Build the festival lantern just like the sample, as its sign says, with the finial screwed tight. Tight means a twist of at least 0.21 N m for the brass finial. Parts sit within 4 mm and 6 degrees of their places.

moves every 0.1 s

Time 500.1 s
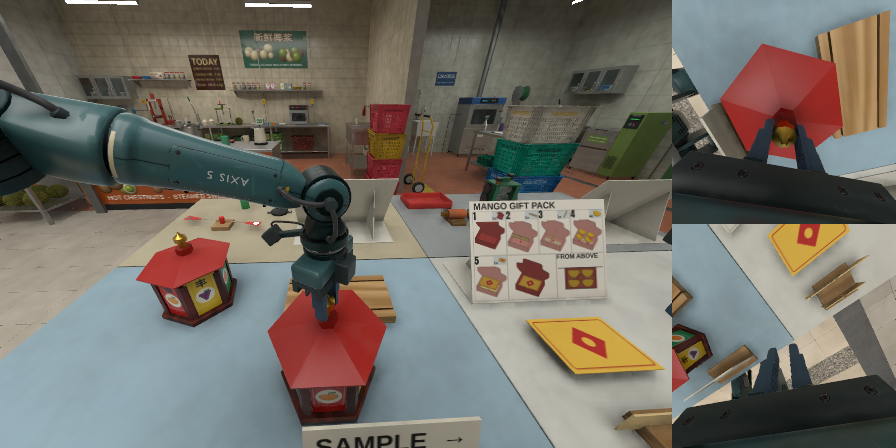C529 R602555292500600500594500466016e616498218 L496581318501600500551499586029e427504295

L500503501500548500500
L500503501500556500500
L500503501500558500500e496514506
L500504501499558500500
L500504501499558500500
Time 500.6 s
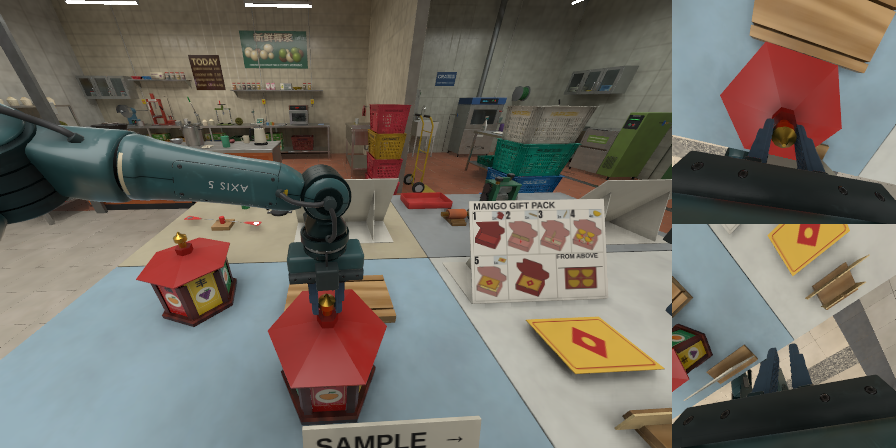C529 R602555292500600500594500466016e616498219 L496580319501600499600499498029e425511298

L500504501500558500500
L500504501500558500500
L500504501500558500500e499512505
L500504501500558500500e499510504
L500504501500558500500e499511504
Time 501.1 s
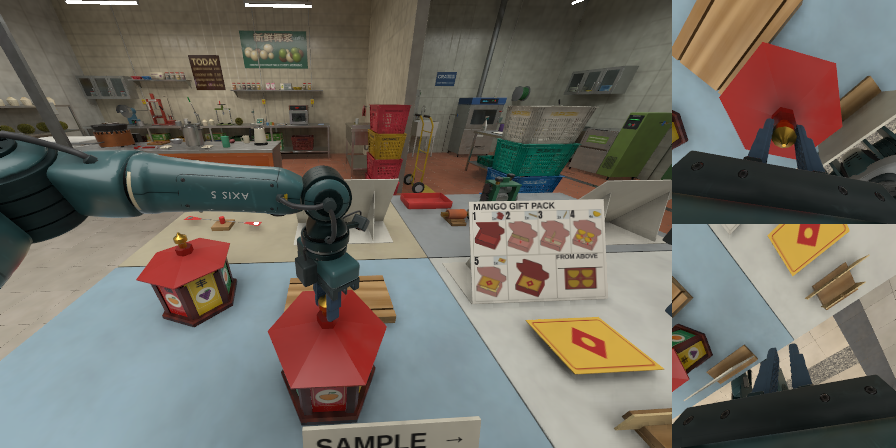C529 R602556292500600500594500466016e616498219 L496581319500600500545500411029e423518301

L500504501500558500500
L500504501500558500500
L500504501500558500500
L500504501500558500500
L500504501500558500500
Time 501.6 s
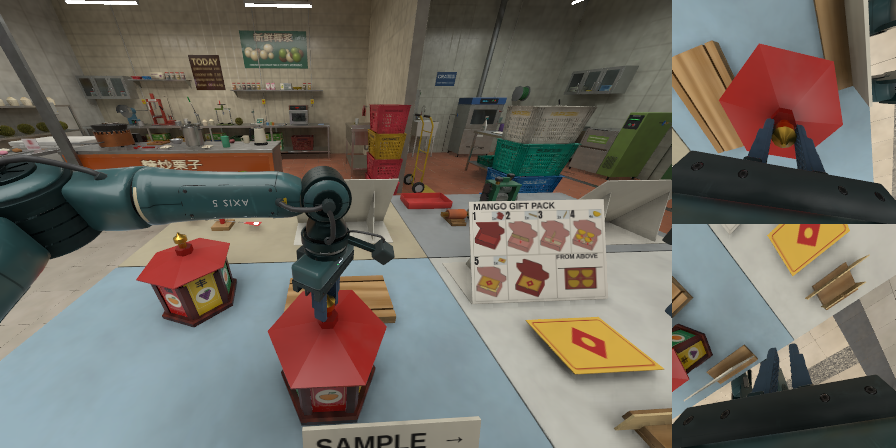C529 R602556292500600500594500466016e616498219 L496581319500600501443500418029e422524303

L500504501500557500500e500508502
L500504501500558501500e500508502
L500504500500559501500e500508502
L500504500499558500500e501508502
L500504500499557500500
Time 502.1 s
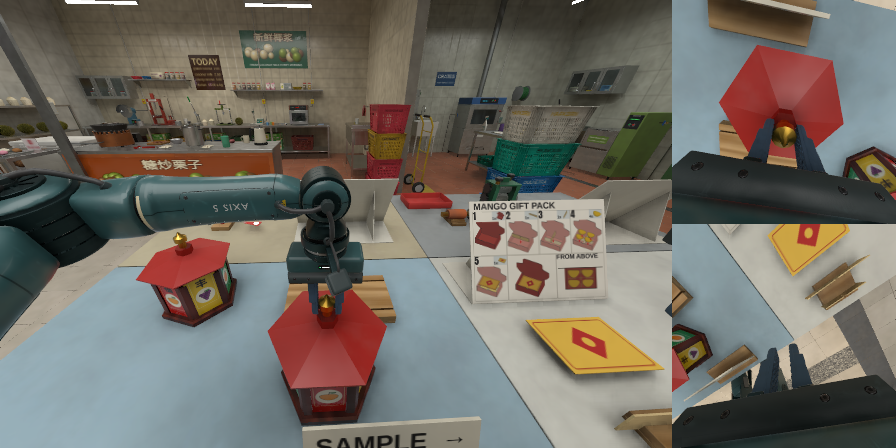C529 R602556292500600500594500466016e616498219 L496581319500600501401500512029e422527303

L500504500500558500500
L500504500500559501500
L500504500500555501500
L500504500500534500500
L500504500500512501500
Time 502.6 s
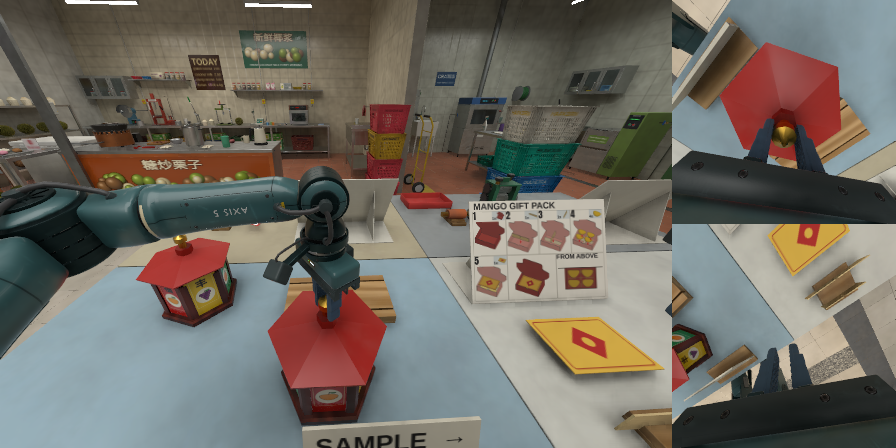C529 R602555292500600500594500466016e616498219 L496581319501600501443500582029e422531304

hold
hold
L500504500500501500510
hold
hold
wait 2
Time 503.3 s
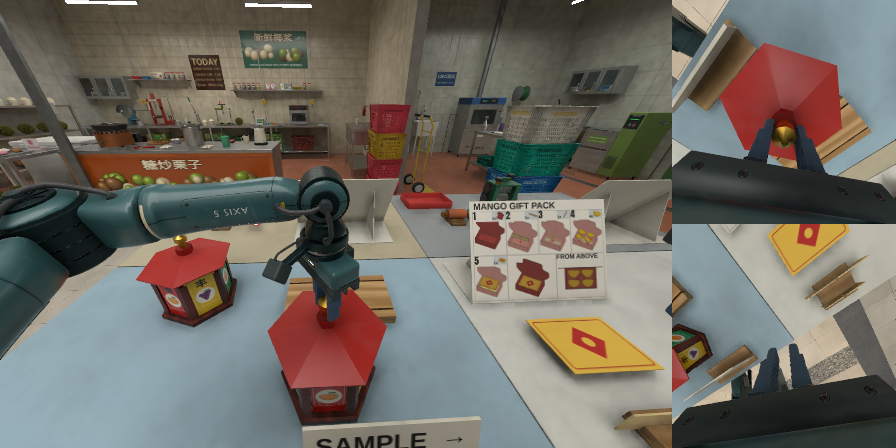C529 R602555292500600500594500466016e616498219 L496581319501600501444500583029e422532304

hold
L500503500
hold
L500499500500487500500
L500497500500465500500e502492499
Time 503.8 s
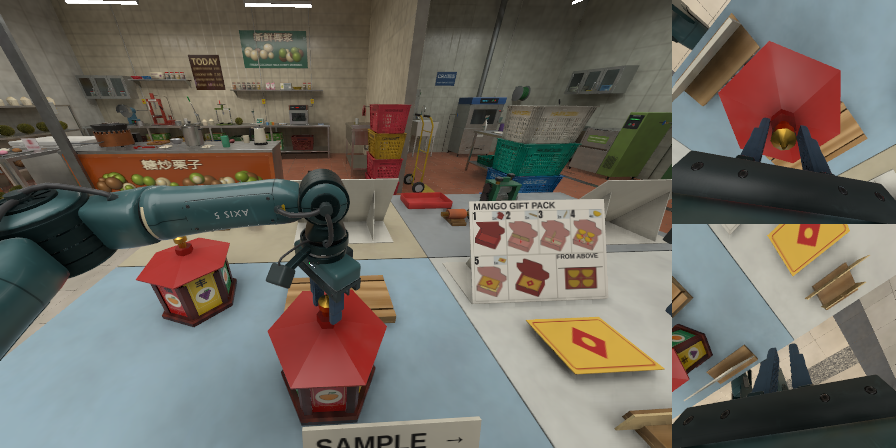C529 R602555292500600500594500466016e616498218 L496582319501600501432500573039e422532304

L500496500500450500500
L500498500500445500500
L500500500500445500500
L500500500500445500500e501490498
L500499500500445500500
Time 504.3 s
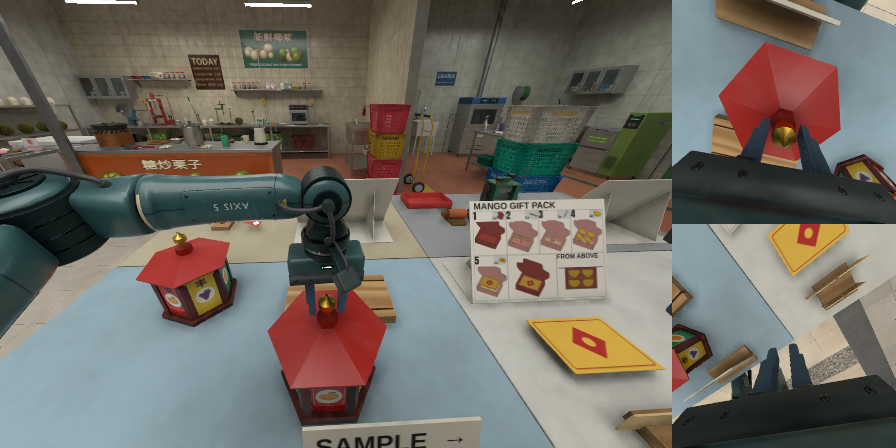C529 R602555292500600500594500466016e616498218 L496581318500600501402500480039e422527303

L500499500500444500500
L500500500500444500500
L500500500500445500500
L500500500500445500500
L500500500501445500500e501489497
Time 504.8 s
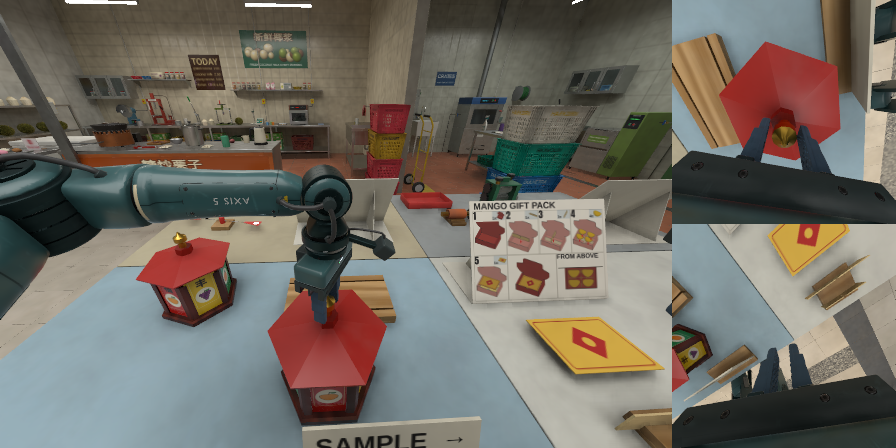C529 R602555292500600500594500466016e616498218 L496580319499600500469500405039e423523302

L500500500501444500500
L500500499500444500500
L500500500500445500500
L500500500500445500500e502488496
L500500500500444500500
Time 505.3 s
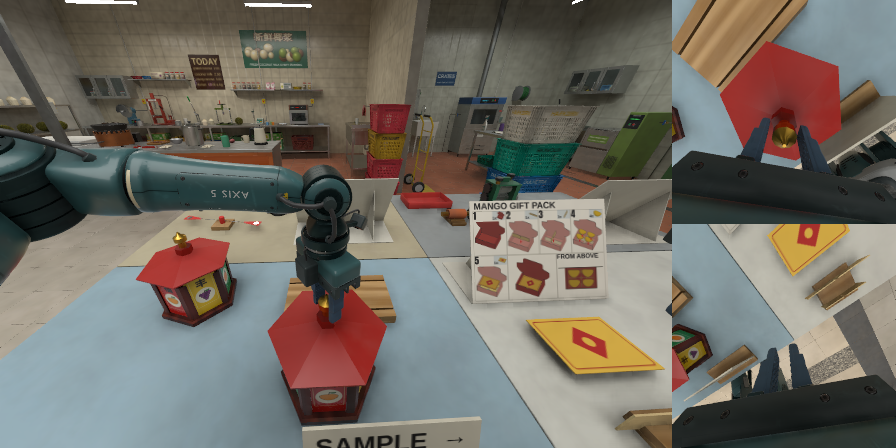C529 R602555292500600500594500466016e616497218 L496581318500600499567500426039e423517300

L500500500500445500500
L500500500500445500500
L500500500500445500500
L501500500500445500500e504485494
L500500500500444500500
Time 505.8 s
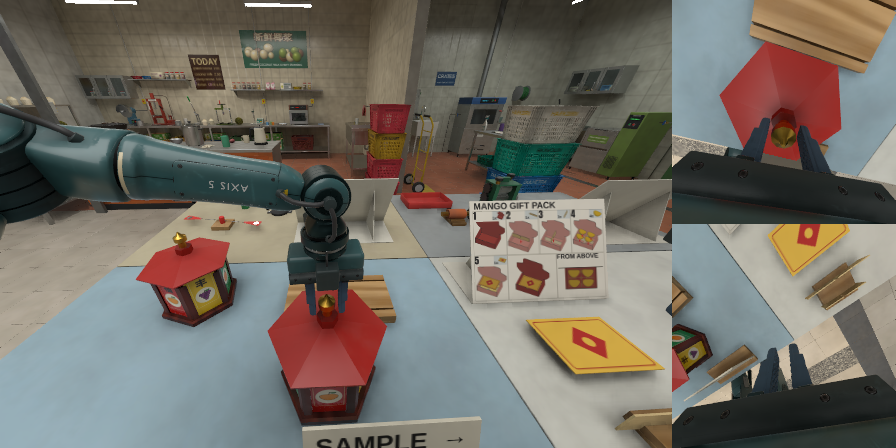C529 R602555292500600500594500466016e616498218 L496581318501600499598499520039e425511298

L500500500500444500500
L500500500500445501500
L500500500500445501500
L500499500500445500500
L500500500500457500461
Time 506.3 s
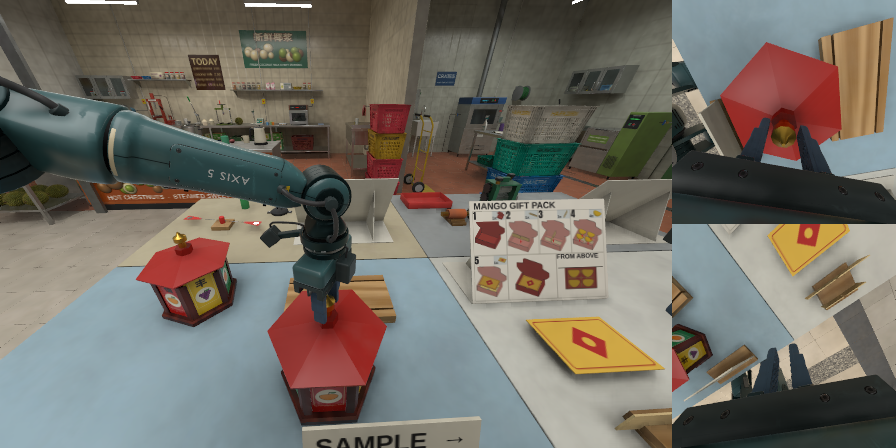C529 R602555292500600500594500466016e616498218 L496581318501600500541500591039e428503294

L500500500500479500500
hold
hold
L500501500500513500500
L500503500500535500500
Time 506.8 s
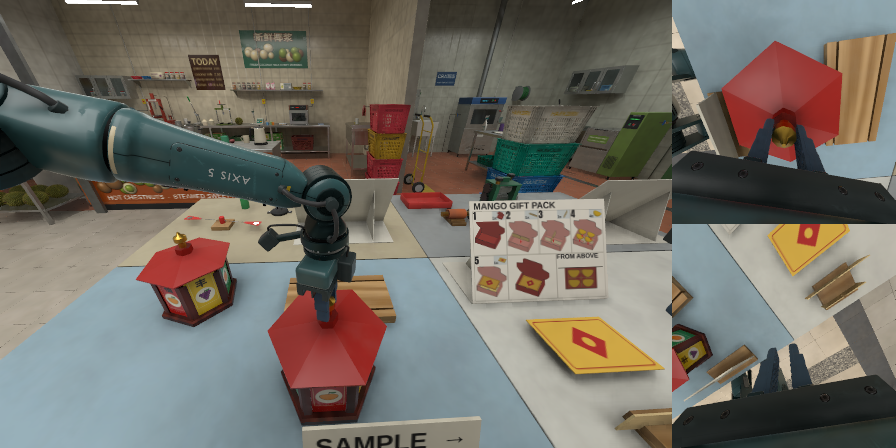C529 R602555292500600500594500466016e616498218 L496581318501600500538500593029e428502294

L500504500500550500500e495513507
L500504500500555500500e494514507
L500504500500556500500e494515507
L500504500500556500500e495516507
L500504500499556500500e495516507
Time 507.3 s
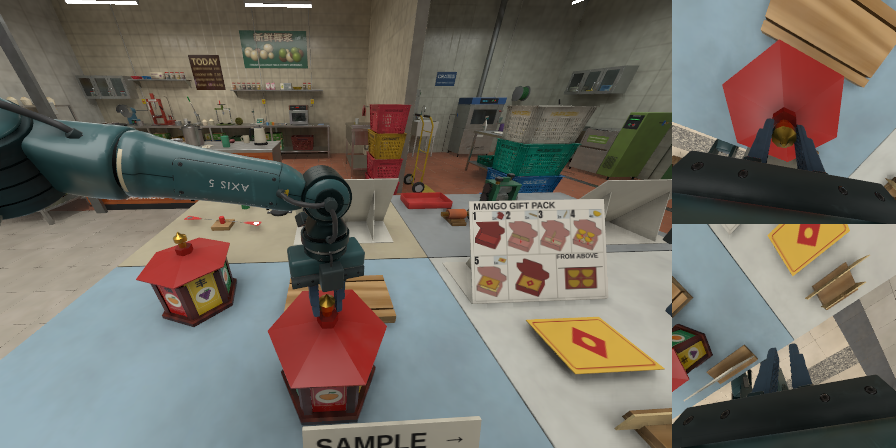C529 R602555292500600500594500466016e616498218 L496581318500600500597500526029e425509298

L500504500499556500500e496515506
L500504500500556500500e497514506
L500504500499556500500e497513505
L500505500499556500500
L500505500499556500500
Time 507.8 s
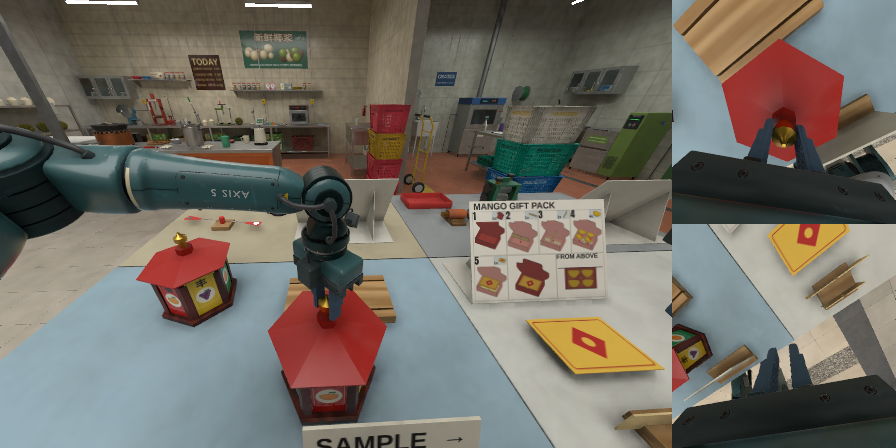C529 R602555292500600500594500466016e616498219 L496581319500600500571500430029e424516300

L500505500499556500500
L500505500499557500500
L500505500499556500500
L500505500499556500500e499510503
L500505500499556500500e499507502
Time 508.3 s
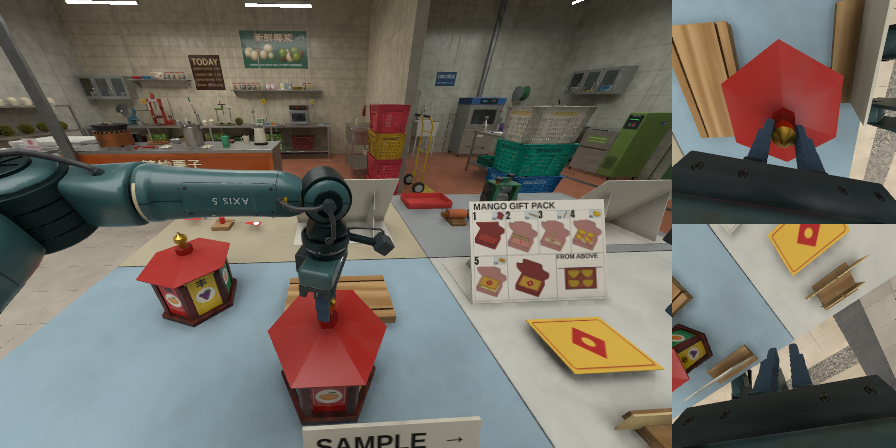C529 R602555292500600500594500466016e616498219 L496581319500600501464500407029e423522302

L500505500499556501500e500510503
L500505500499556501500e500511503
L500505500499556500500
L500505500499556500500
L500505500499556501500
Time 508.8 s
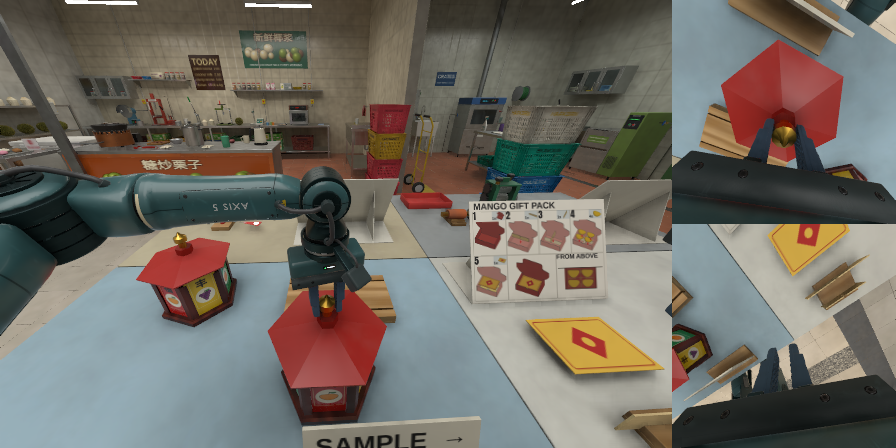C529 R602555292500600500594500466016e616498219 L496581319500600501401500484029e422527303

L500505500499556501500
L500505500499556501500
L500505500500556501500e499506501
L500505500500556501500
L500505500499543501500
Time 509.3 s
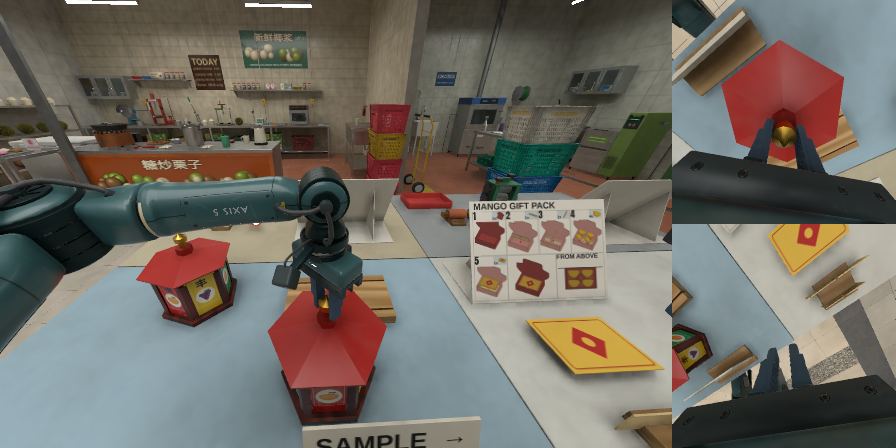C529 R602555292500600500594500466016e616498219 L496581319501600501435500576029e422530304

L500505500500522501500
hold
hold
L500505500500500501510
hold
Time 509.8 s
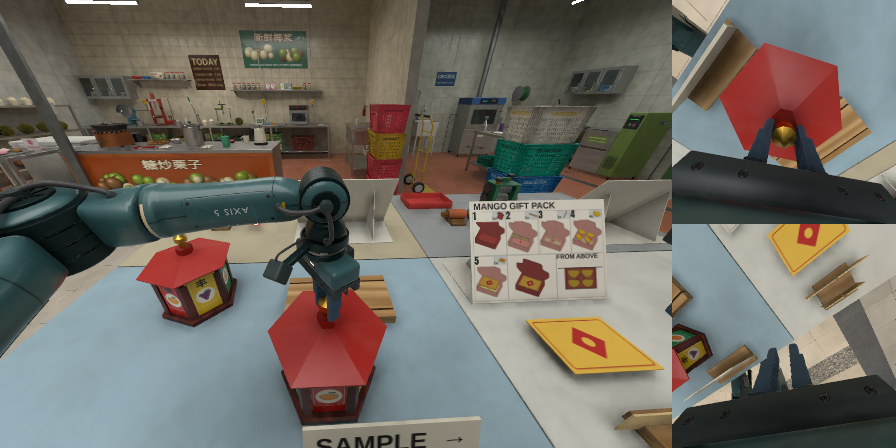C529 R602555292500600500594500466016e616498219 L496581319501600501443500582029e422531304

hold
hold
L499499500500496500500
L499498500500477500500
L500496500500456500500
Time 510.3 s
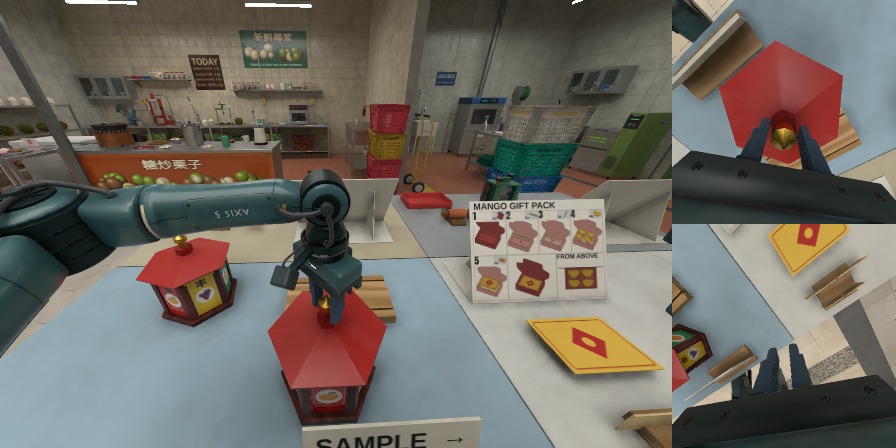C529 R602555292500600500594500466016e616498218 L496582318500600501432500573039e422531304

L500497500500447500500
L500499500501445500500e500490498
L500500500501445500500
L500500500500444500500
L500500500500445499500
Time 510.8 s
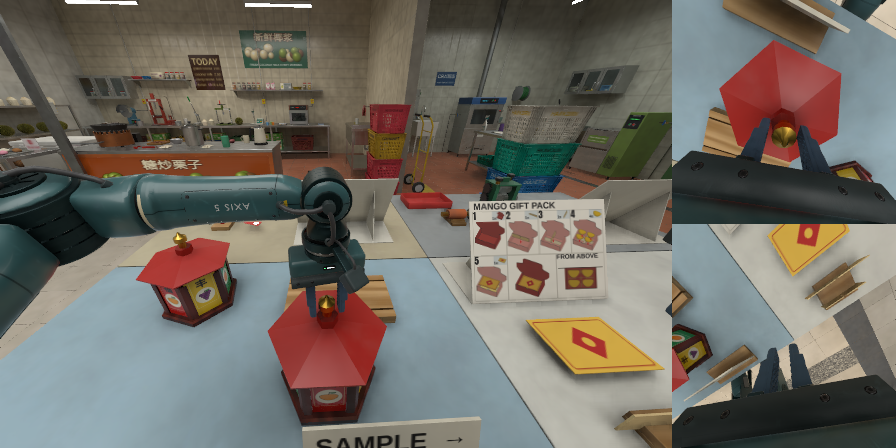C529 R602555292500600500594500466016e616498218 L496581318500600501405500469039e422527303

L500500500500445500500e500492498
L500500500500445500500
L500500500500444500500
L500500500500445500500e501489497
L500499500501445500500
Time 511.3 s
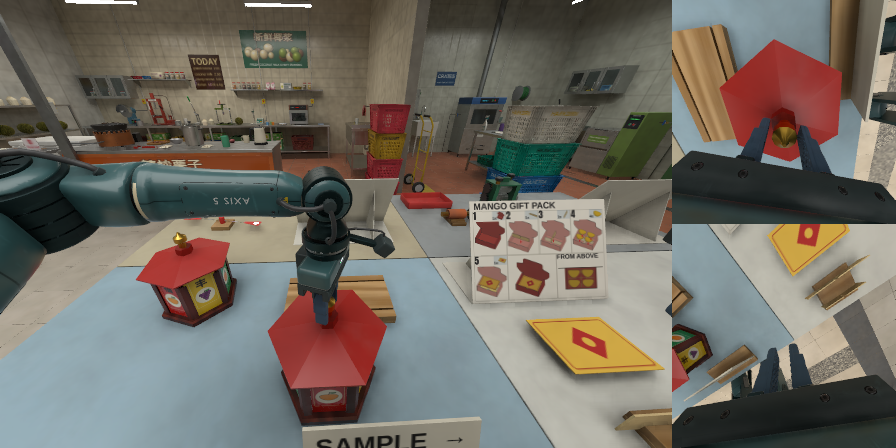C529 R602555292500600500594500466016e616498218 L496581319499600500479500402039e423522302

L500500500500445500500
L500500500500445500500
L500500500500444500500
L500500499500445500500
L500500499500445500500e502486495
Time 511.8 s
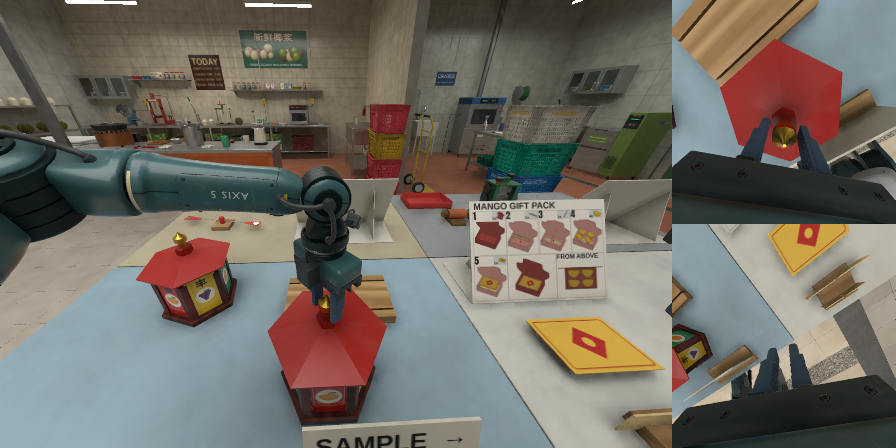C529 R602555292500600500594500466016e616498218 L496581318500600499567499426039e423517301

L500500500500445500500
L501500500500445500500
L501500500500445501500
L500500500500445501500
L500500500501444500500
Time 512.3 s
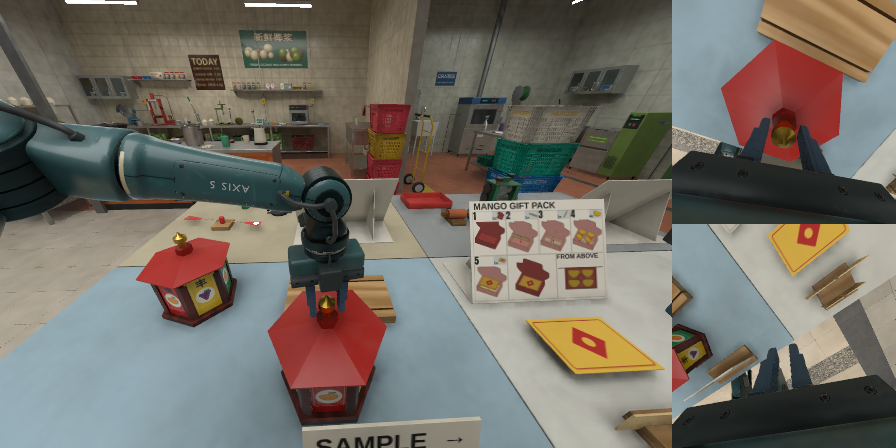C529 R602555292500600500594500466016e616498218 L496581318500600499595500530039e425510298

L500500500501445500500e505484493
L500500500500445500500
L500499500500445500500
L500500500500448500461
L500500500500468500500
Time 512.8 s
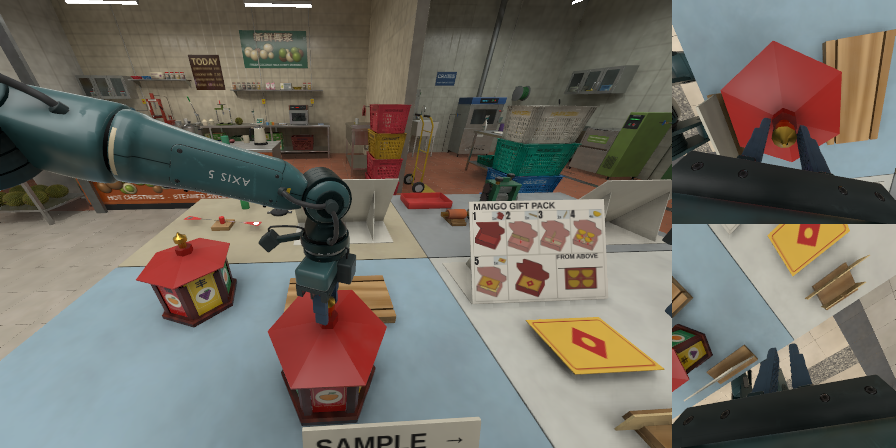C529 R602556292500600500594500466016e616498218 L496581318501600500533499594038e428502294

L500500500500489500500
hold
L500500500500504500500
L500502500500523500500
L500504500499544500500
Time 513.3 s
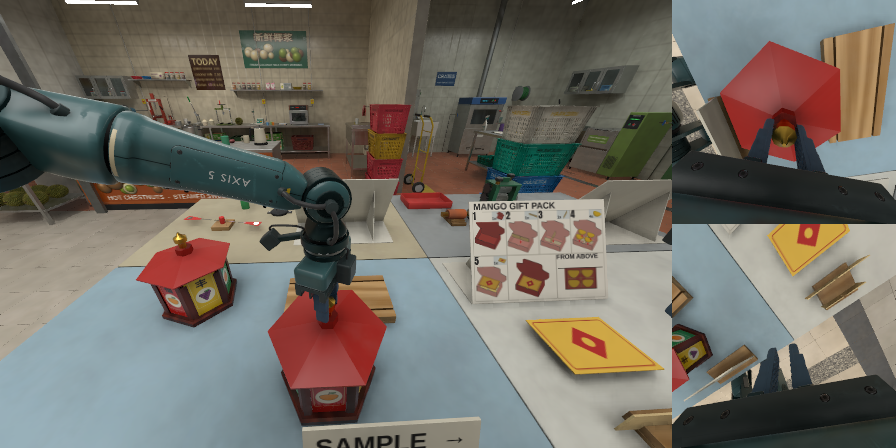C529 R602556292500600500594500466016e616498218 L496581318501600500538499593029e428503294

L500504500499554500500
L500504500500556500500
L500504500499556500500e495514506
L500505500499556500500e497513506
L500505501500557500500
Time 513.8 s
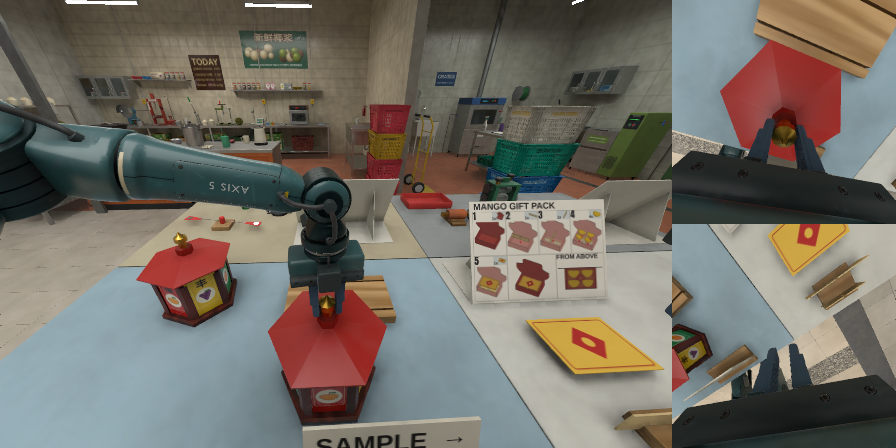C529 R602556292500600500594500466016e616498219 L496581318501600500600499505029e425510298

L500505501500556500500
L500505501500556500500
L500505501500556500500
L500505501500556500500
L500505501500556500500
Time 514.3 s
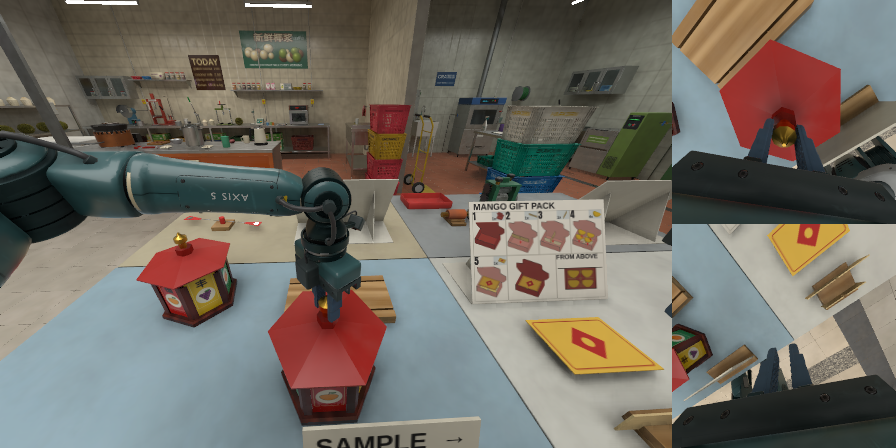C529 R602556292500600500594500466016e616498219 L496581318500600500554500416029e423518301

L500505501500556500500
L500505501500556500500e500510503
L500505500500556500500e500508502
L500505500500556501500
L500505500500556501500
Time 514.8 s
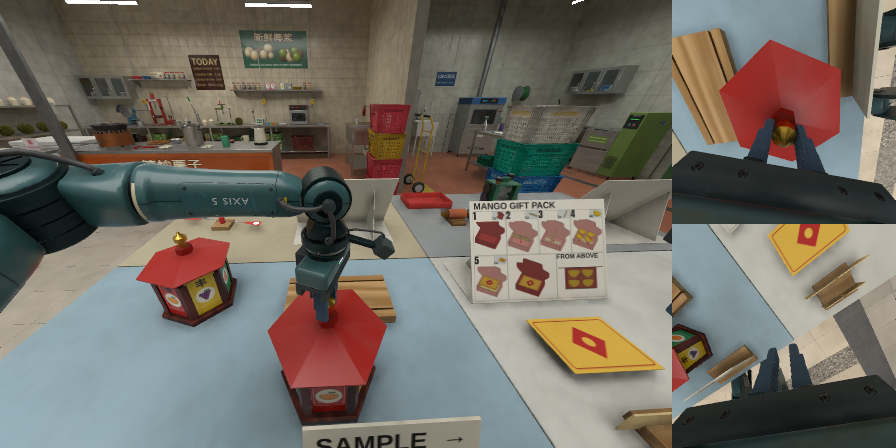C529 R602555292500600500594500466016e616498218 L496581319499600501455500410029e423522302

L500505500499556500500
L500505500499557500500
L500505500499556500500
L500505500499556501500e500507502
L500505500499556501500e501507502
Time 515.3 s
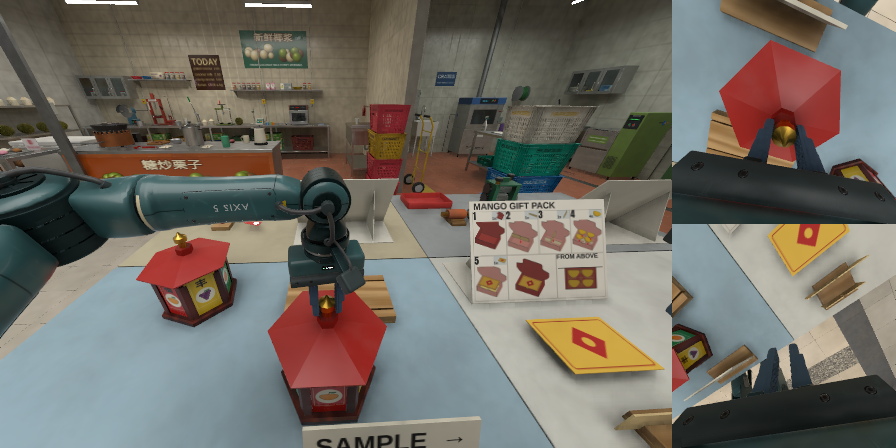C529 R602555292500600500594500466016e616498219 L496581319500600501400500494029e422527303

L500505500499557501500e500508502
L500505500500556501500e500509502
L500505500500556501500e499507501
L499505500500553501500
L499505500500532501500
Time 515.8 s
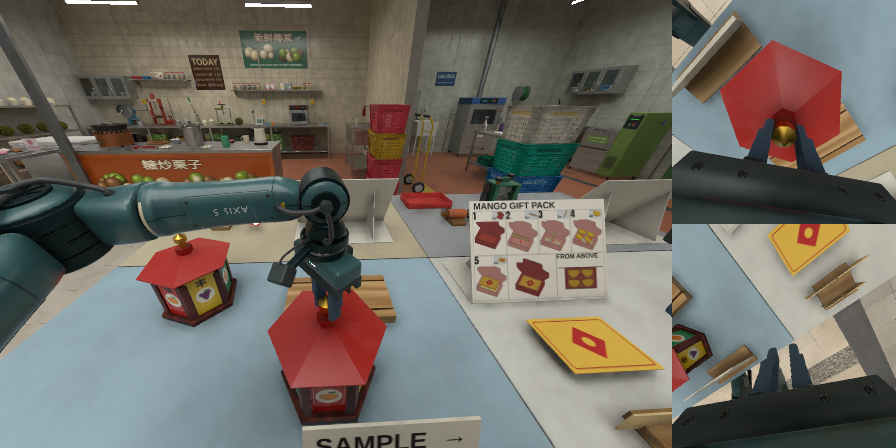C529 R602555292500600500594500466016e616498219 L496581319501600501440500580029e422530304

L499505500500512501500
hold
hold
L499505500500500501510
hold
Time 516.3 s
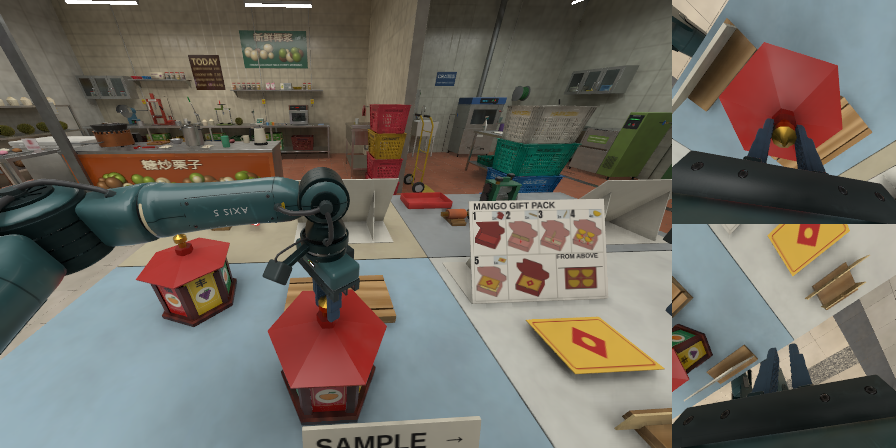C529 R602555292500600500594500466016e616498218 L496582319501600501444500583034e422531304

hold
hold
L500499500500496500500
L500498500500477500500
L500496500500456500500
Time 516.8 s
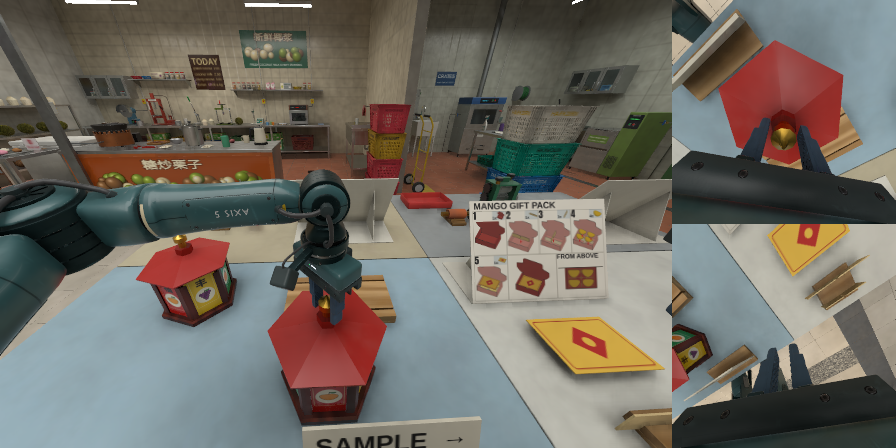C529 R602555292500600500594500466016e616498218 L496582318500600501425500567039e422530304

L500497500500446500500
L500499500500445500500
L500500500500445500500
L500500500501445500500e501490498
L500500500501445500500
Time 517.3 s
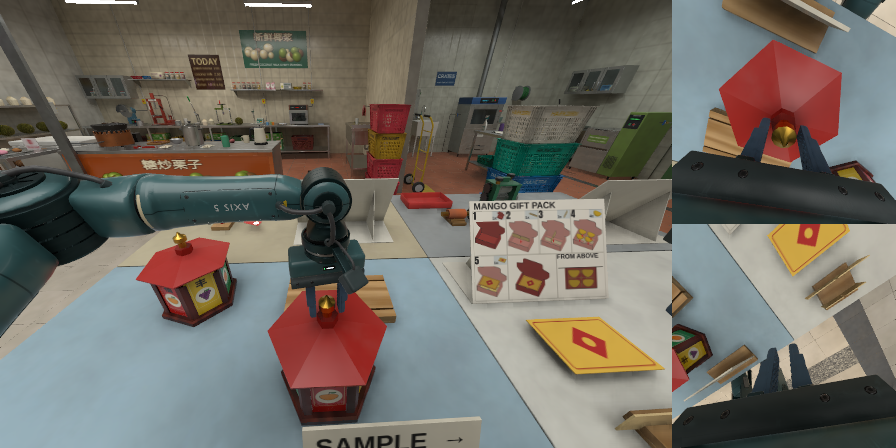C529 R602555292500600500594500466016e616498218 L496581318499600501405500470039e422527303

L500500500500444500500
L500500500500444500500
L500500500500444500500e500489497
L500500500500445500500
L500500500501445500500
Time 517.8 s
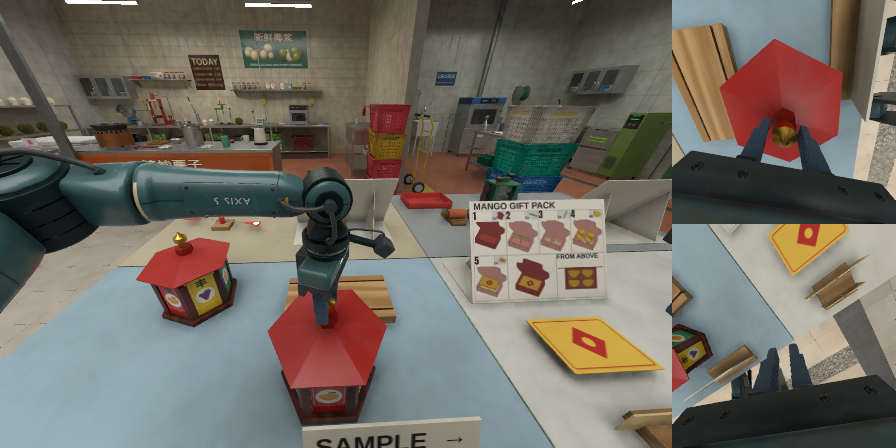C529 R602555292500600500594500466016e616498218 L496581319499600500479500402039e423522302

L500500500500445500500
L500500500500445500500
L500500500500445500500e502488496
L500500499501445500500
L501500499501445500500
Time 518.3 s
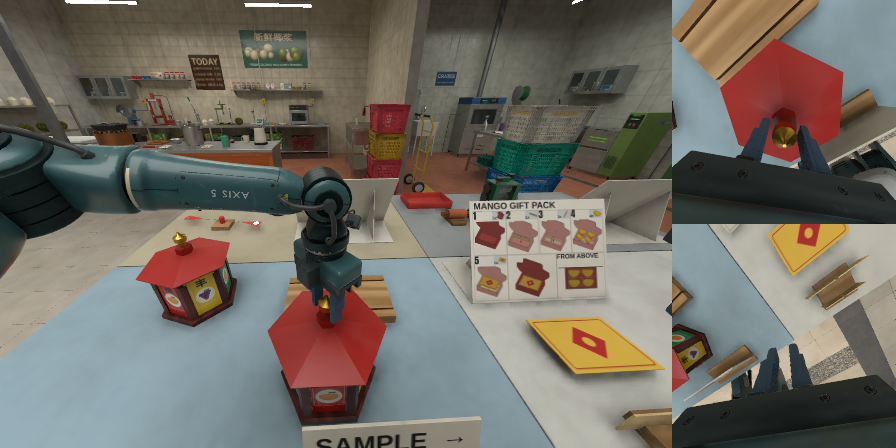C529 R602555292500600500594500466016e616498218 L496581318500600500574500433039e424516300

L501500500500445500500
L500500501500444500500
L500500500500445500500
L500500499500444500500e504485494
L500500500500445500500
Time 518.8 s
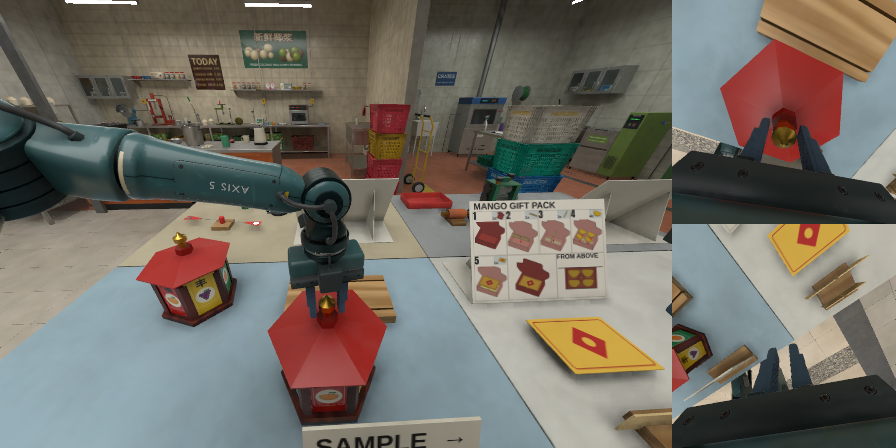C529 R602555292500600500594500466016e616498218 L496581318501600499595499531039e425510298

L500499500500445500500
L500499500500445500500
L500500500500445500500
L500500500500448500461
L500500500500468500500
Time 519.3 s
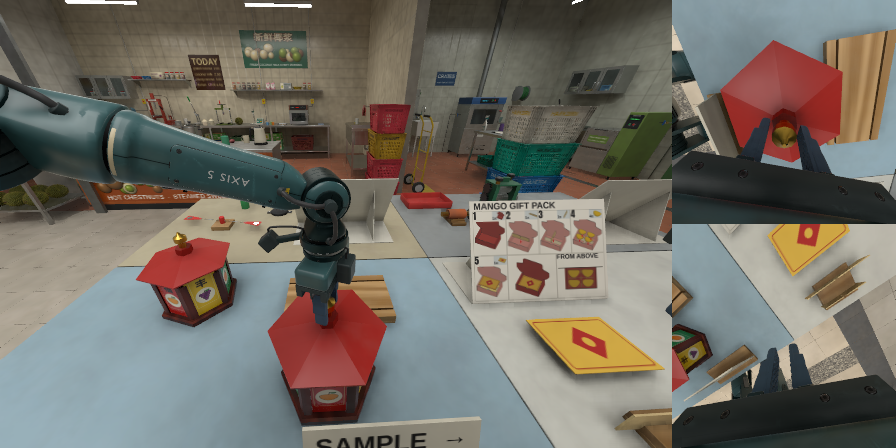C529 R602555292500600500594500466016e616498218 L496581318501600500528499596035e428503294

L500500500500489500500
hold
L500501500500504500500
L500502500500524500500
L500504500500544500500e495511506
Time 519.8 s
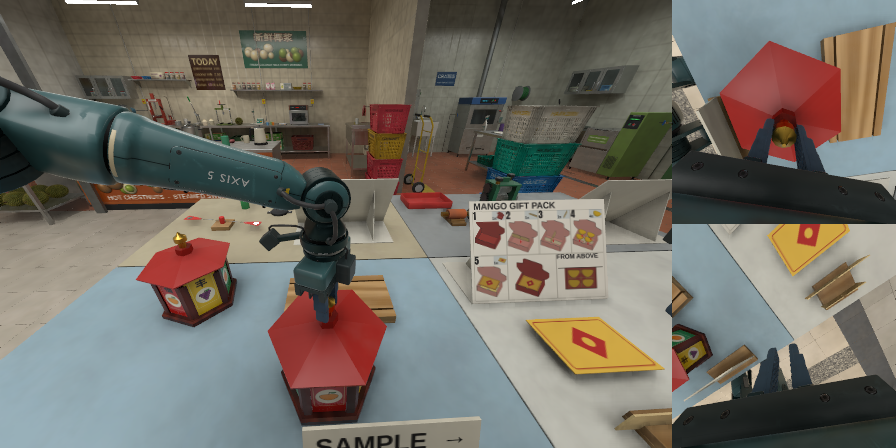C529 R602555292500600500594500466016e616498218 L496581318501600500546499589029e428503295

L500505500500554500500
L500505500500556500500
L500505500500557500500
L500505500500557500500
L500505500500556500500
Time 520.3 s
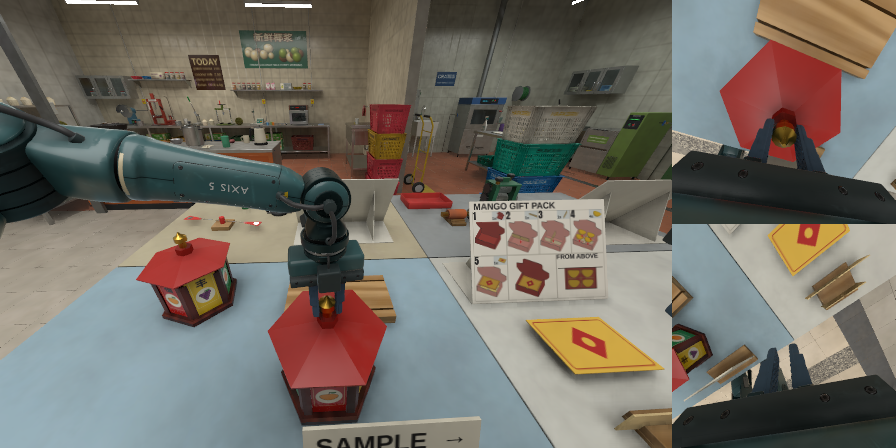C529 R602556292500600500594500466016e616498219 L496581318501600500599499516029e425511298

L500505500500556500500
L500505500500557500500
L500505500500557500500e499511504
L500505500500557500500
L500505500500556500500
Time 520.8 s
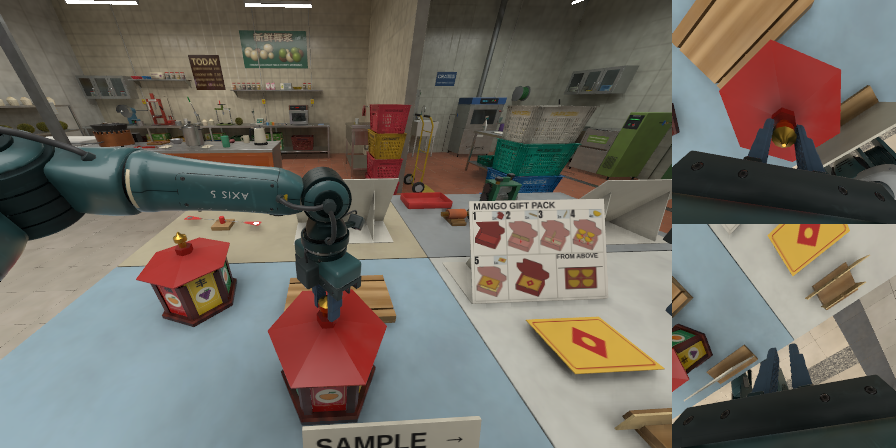C529 R602555292500600500594500466016e616498219 L496581318500600500555500416029e424517300

L500505500500556500500
L500505500500557500500
L500505500500556500500
L500505500500557501500e500509503
L500505500500556501500e499507502
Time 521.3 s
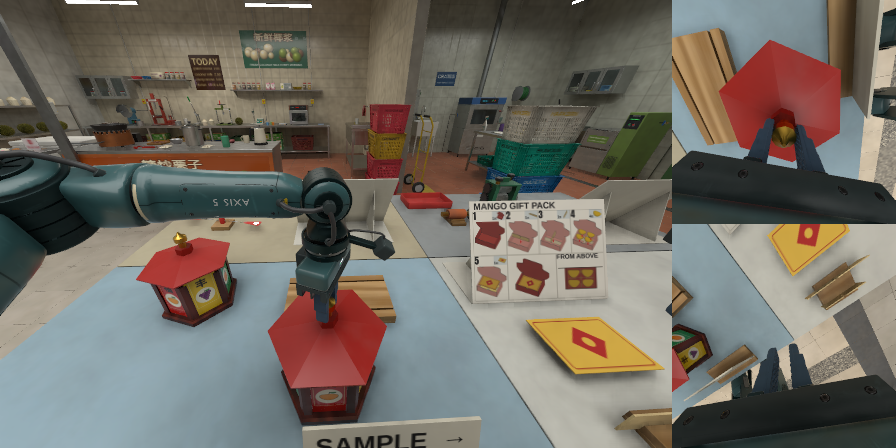C529 R602555292500600500594500466016e616498218 L496581319499600501455500411029e423522302

L500505500500556500500e499511503
L500505500499556500500e499511503
L500505500499557500500e499510502
L500505500499556500500e499510502
L500505500499556500500
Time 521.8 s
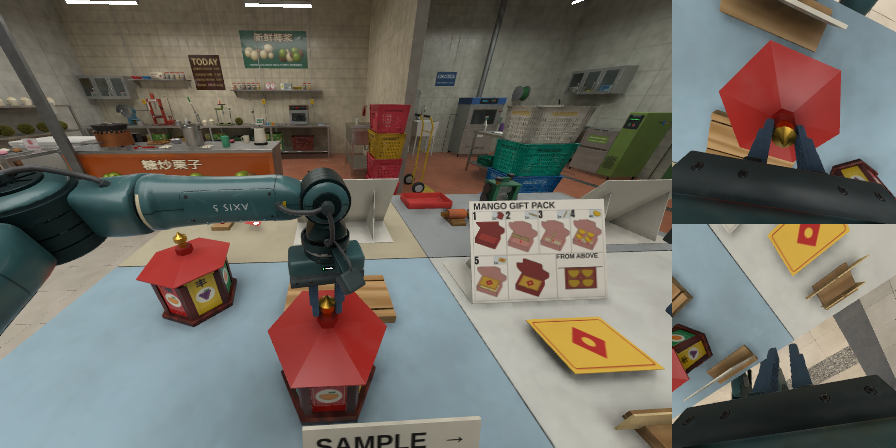C529 R602555292500600500594500466016e616498219 L496581319500600501400500494029e422527303

L500505500499556501500
L500505500499556501500
L500505500499557501500
L500505500500553501500
L500505500500533500500
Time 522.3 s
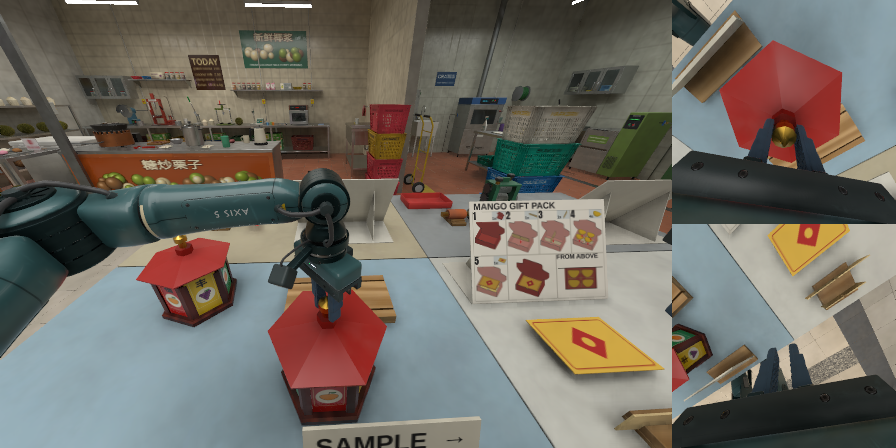C529 R602555292500600500594500466016e616498218 L496581319501600501439500580029e422531304

L500505500500513500500
hold
hold
L500505500500500501510
hold
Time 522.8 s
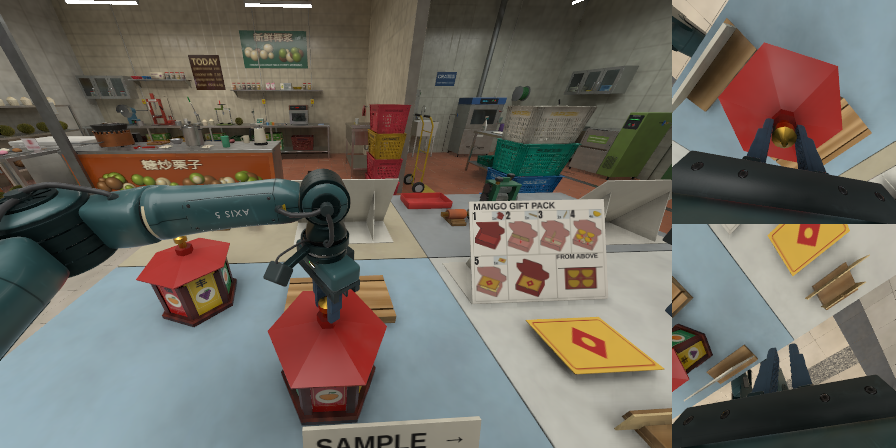C529 R602555292500600500594500466016e616498218 L496582318500600501443499582035e422531304

hold
hold
L499500500500497500500
L499498500500477500500e500494499
L500496500500456500500
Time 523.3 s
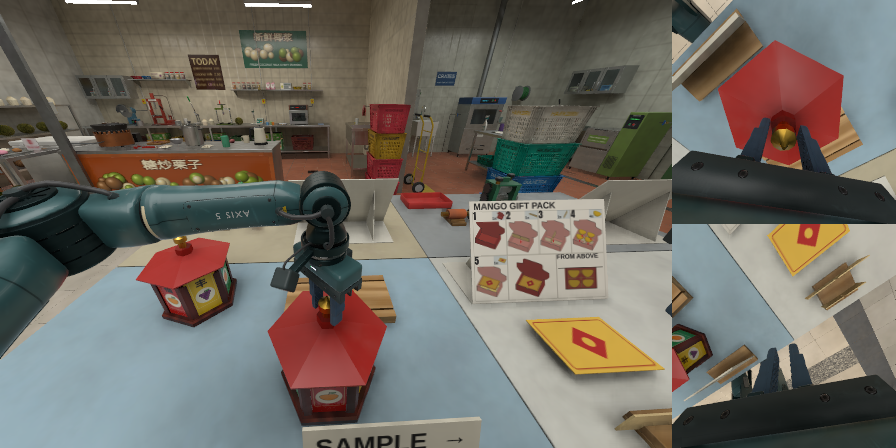C529 R602555292500600500594500466016e616498218 L496582318500600501426499567039e422531304

L500497500500447500500
L500499501501444500500e500491498
L500500501501444500500
L500500500500444499500
L500500500500445499500
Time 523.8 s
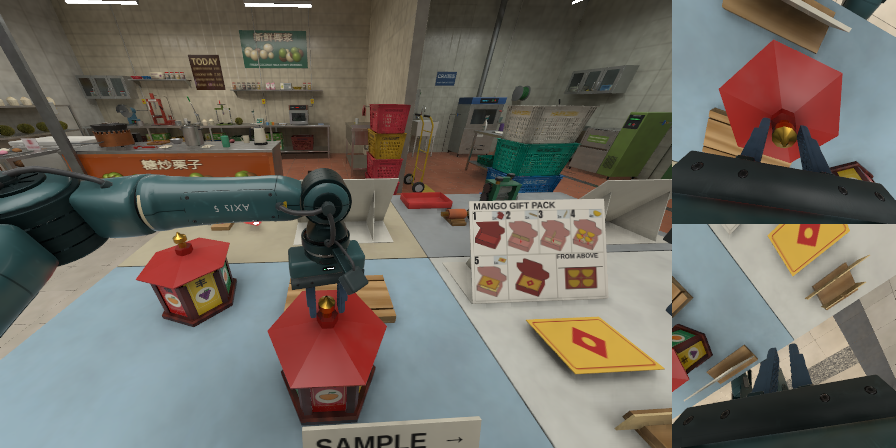C529 R602555292500600500594500466016e616498218 L496582319500600501405500469039e422527303

L500500500500444500500e501490498
L500500500500445500500
L500500500500445500500
L500500499500444500500
L500500500500444500500
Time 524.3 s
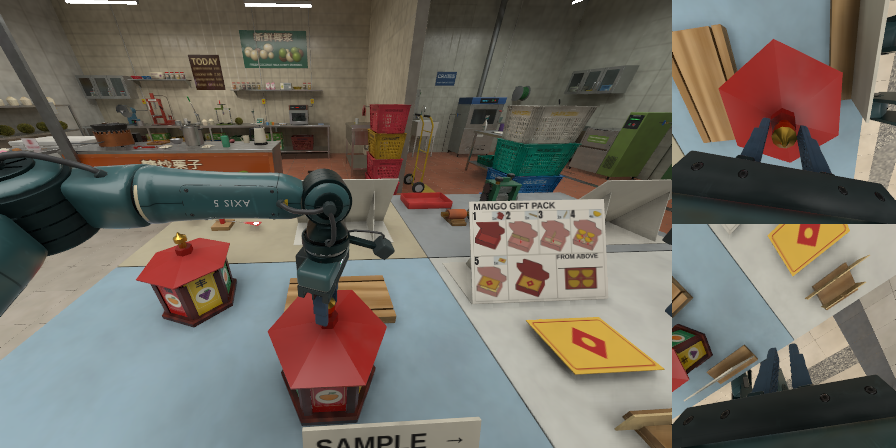C529 R602556292500600500594500466016e616498218 L496582318499600500479500402039e423523302

L500500500500445500500e503489497
L500500500500445500500
L500500500501445500500
L500500499500445500500
L500500499500444500500e503487496
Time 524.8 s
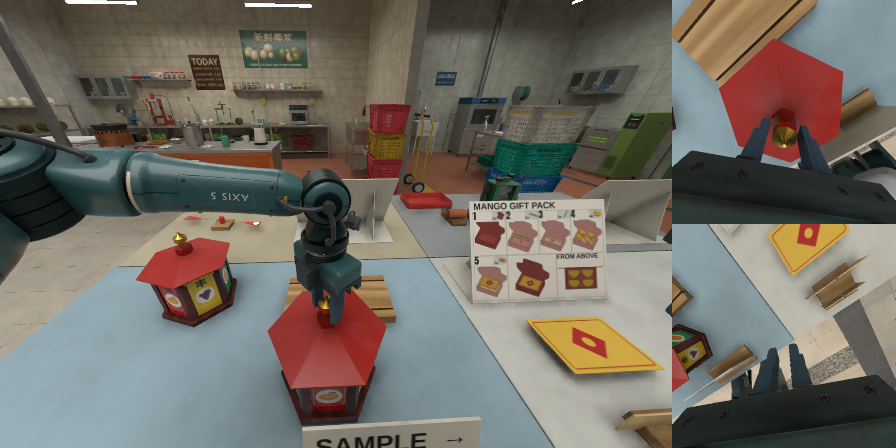C529 R602555292500600500594500466016e616498218 L496582318500600499574499433039e423517300

L501500500500444500500
L501500500500445500500
L500500500500445500500
L500499500500445500500
L500500500500445500500e506484493
